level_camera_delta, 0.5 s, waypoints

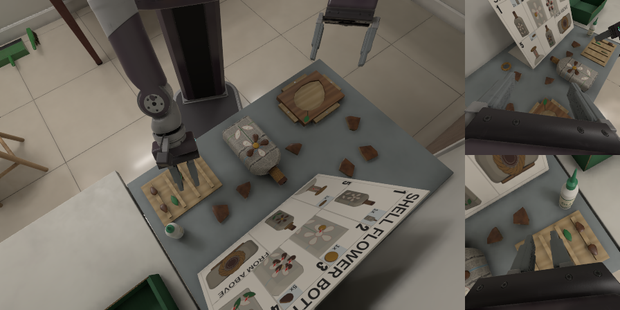R -121 588 178, 17 83 -53, -95 0 -30, 29. L 231 430 422, -18 60 -78, -92 16 35, 94. Base. Camera 675, -2 92 39, 100 2 0

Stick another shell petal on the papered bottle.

R437509465499457500500 L500500500500500500500 B500500500
